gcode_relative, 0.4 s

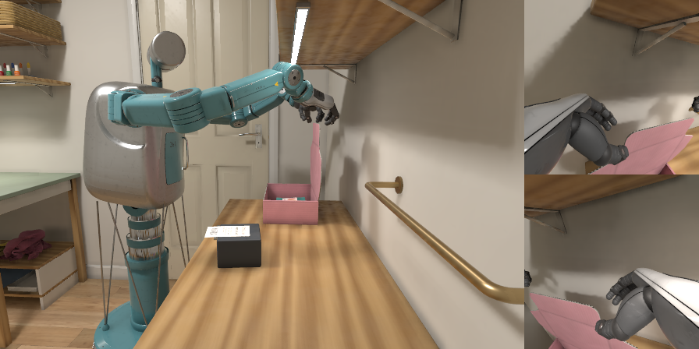R 669 -154 363, 0 76 -66, 100 0 0, 40, tips 15 20 124, 21 75 125, 4 75 125. L 673 161 364, -2 -75 -66, -100 2 0, 40, tips 15 -20 124, 21 -74 125, 4 -75 125. Base. Camera 551 -1184 378, -6 98 -19, 100 6 0

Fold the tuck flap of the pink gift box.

T1 G91 G1 X10.6 Y18.5 Z-11.0 A0.7 B0.3 C-0.3 S39.6
T2 G91 G1 X11.3 Y-17.8 Z-10.9 A-0.8 B0.3 C0.2 S39.4
